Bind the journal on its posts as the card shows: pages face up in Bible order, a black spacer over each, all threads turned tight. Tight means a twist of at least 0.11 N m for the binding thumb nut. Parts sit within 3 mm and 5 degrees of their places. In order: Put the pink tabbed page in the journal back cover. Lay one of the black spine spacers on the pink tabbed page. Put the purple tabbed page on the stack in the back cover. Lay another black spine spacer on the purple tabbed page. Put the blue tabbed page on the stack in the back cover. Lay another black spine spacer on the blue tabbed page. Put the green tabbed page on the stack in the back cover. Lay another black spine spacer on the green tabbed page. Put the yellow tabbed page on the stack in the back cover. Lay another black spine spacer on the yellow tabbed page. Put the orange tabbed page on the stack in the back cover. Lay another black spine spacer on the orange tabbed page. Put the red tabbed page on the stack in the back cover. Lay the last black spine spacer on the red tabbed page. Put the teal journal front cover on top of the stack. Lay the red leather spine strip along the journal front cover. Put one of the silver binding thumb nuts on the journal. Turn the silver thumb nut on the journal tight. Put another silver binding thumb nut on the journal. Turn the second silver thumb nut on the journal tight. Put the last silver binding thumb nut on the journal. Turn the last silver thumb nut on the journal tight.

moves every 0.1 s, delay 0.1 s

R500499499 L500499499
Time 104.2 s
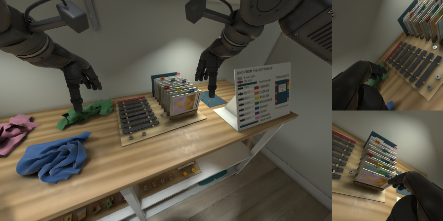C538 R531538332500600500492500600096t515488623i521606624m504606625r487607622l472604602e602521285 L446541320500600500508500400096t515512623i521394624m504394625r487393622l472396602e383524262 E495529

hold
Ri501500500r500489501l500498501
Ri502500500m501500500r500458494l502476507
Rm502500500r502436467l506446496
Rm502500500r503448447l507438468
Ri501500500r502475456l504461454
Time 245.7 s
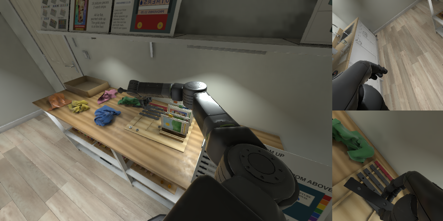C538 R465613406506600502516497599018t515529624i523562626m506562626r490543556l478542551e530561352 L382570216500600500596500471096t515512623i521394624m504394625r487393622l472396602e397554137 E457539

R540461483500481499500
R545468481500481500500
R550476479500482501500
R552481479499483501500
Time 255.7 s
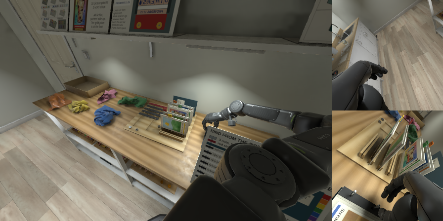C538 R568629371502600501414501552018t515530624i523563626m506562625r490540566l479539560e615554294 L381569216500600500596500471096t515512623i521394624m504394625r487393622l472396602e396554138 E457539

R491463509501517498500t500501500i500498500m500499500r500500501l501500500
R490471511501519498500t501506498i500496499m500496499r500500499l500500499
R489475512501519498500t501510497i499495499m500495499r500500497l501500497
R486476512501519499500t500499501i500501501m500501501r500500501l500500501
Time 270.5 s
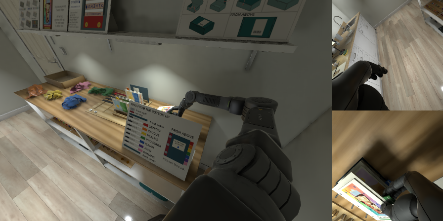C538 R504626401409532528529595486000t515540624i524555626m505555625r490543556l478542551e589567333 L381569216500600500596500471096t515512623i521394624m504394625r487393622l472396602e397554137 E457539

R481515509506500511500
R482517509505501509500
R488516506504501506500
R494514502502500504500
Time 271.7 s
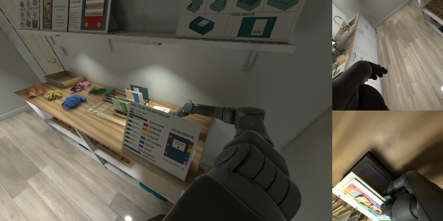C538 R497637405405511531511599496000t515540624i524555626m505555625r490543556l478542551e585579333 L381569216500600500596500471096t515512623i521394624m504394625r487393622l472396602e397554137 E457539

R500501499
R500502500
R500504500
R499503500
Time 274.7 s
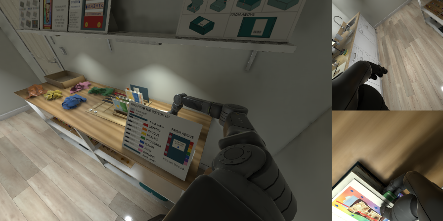C538 R498643404420556522550582473012t514534624i524560626m505562626r490542558l478541552e572581341 L381569216500600500596500471096t515512623i521394624m504394625r487393622l472396602e397554137 E457539

R507499496493500486500t501499500m501501500l501498505e486495507
R516500491496500490500m501499500r500500503l501498505
R523497488498500494500t501497500i500502500m500501500r500500502
R520483488500498496500t500493500i500506500m500505500r500500502
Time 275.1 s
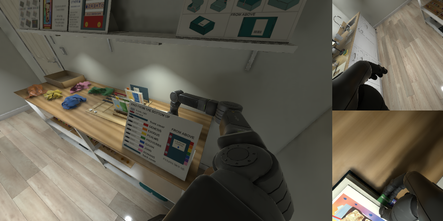C539 R503644402431570518563570466015t515533624i524562626m507563626r490541563l479539558e568579343 L382570216500600500596500471096t515512623i521394624m504394625r487393622l472396602e397554137 E457539

R509465491503495496500t500493500r500500502l500500501
R489458497506491494500r500500502l500500501
R472460503508488491500
R459463507509486490500
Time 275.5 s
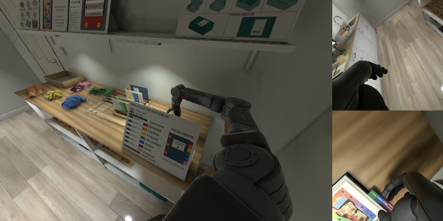C538 R504631399435574516570567476027t515526624i524568626m506568626r490541565l478539559e572574343 L381569216500600500596500471096t515512623i521394624m504394625r487393622l472396602e396554138 E457539

R456466508510486490500
R456467509510486490500
R456467509511487490500
R455468509511487490500
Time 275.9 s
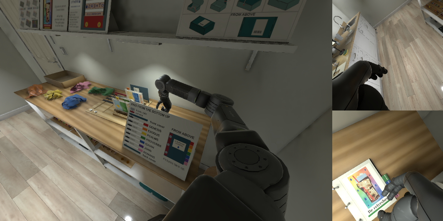C539 R487618402443581514582558499028t515525624i524568626m506568626r490541566l478539559e558573348 L382569216500600500596500471096t515512623i521394624m504394625r487393622l472396602e397554137 E457539

R454469508511487490500e452485508
R453470508511487490500e450481506
R453470509511487490500
R453472509511487491500
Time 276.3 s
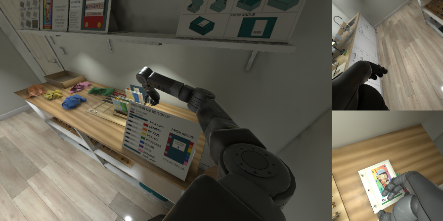C538 R469606406452586517587544522028t515525624i524568626m506568626r490541566l478539559e538568352 L381570216500600500596500471096t515512623i521394624m504394625r487393622l472396602e397554137 E457539

R454473509512487491500
R456475509512487491500
R458477508511488491500
R464480507509490493500
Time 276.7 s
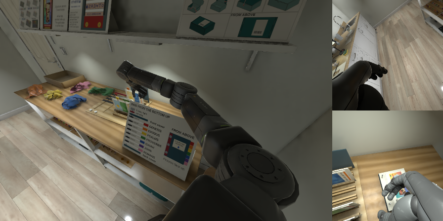C538 R451595410460589522586527544028t515525624i524568626m506568626r490541566l478539559e518561350 L382570216500600500596500471096t515512623i521394624m504394625r487393622l472396602e397554137 E457539

R470483506508493495500
R480487505505496498500
R488491503
R496495502
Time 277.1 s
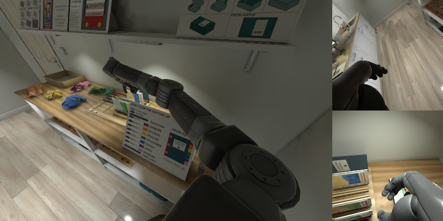C538 R440589413464589527583518554028t515525624i524568626m506568626r490541566l478539559e502555345 L382570216500600500596500471096t515512623i521394624m504394625r487393622l472396602e398554137 E457539

R500498500500500500500
hold
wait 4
R503500501
hold
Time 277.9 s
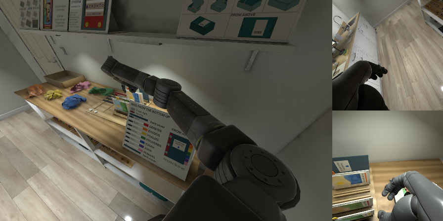C538 R439589413464589527583518554028t515525624i524568626m506568626r490541566l478539559e501554344 L382570216500600500596500471096t515512623i521394624m504394625r487393622l472396602e398554137 E457539

hold
R502499500
hold
hold
B502501500
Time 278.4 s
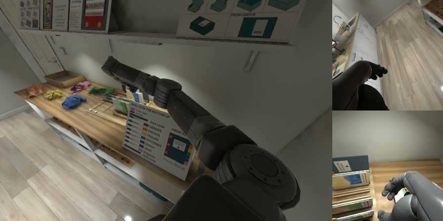C538 R439589413464589527583518554028t515525624i524568626m506568626r490541566l478539559e502555344 L382570216500600500596500471096t515512623i521394624m504394625r487393622l472396602e397554137 E457539

B506502500
B513505500
B521508500
B529511500
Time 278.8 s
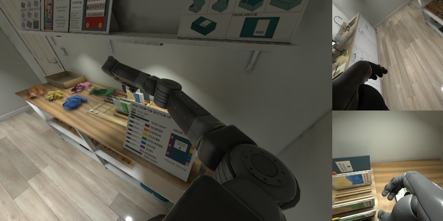C538 R439588413463589527583518554028t515525624i524568626m506568626r490541566l478539559e501555344 L381569216499600500596501471096t515512623i521394624m504394625r487393622l472396602e397554137 E457539

B535513500
B540515499
B545516499
B550518500
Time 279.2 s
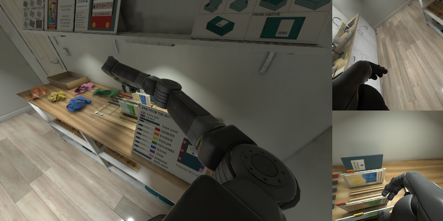C538 R439589413464589527583518554028t515525624i524568626m506568626r490541566l478539559e503555343 L381570216500600500596500471096t515512623i521394624m504394625r487393622l472396602e400554136 E457539

B554520500
B557521500
B559522499
B561523499
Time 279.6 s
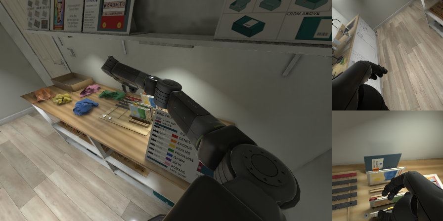C538 R439589413464589527583518554028t515525624i524568626m506568626r490541566l478539559e504555343 L382570216500600500596500471096t515512623i521394624m504394625r487393622l472396602e400554136 E457539

B562523500
B561522500
B560522499
B558522499
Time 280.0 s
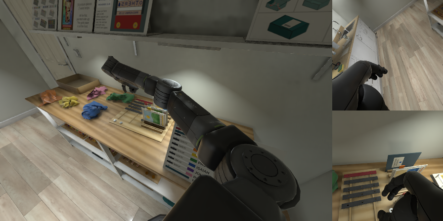C538 R440589413464589527583518554028t515525624i524568626m506568626r490541566l478539559e505555343 L382570216500600500596500471096t515512623i521394624m504394625r487393622l472396602e401554136 E457539

B556521500
B551519500
B547517500
B541515500
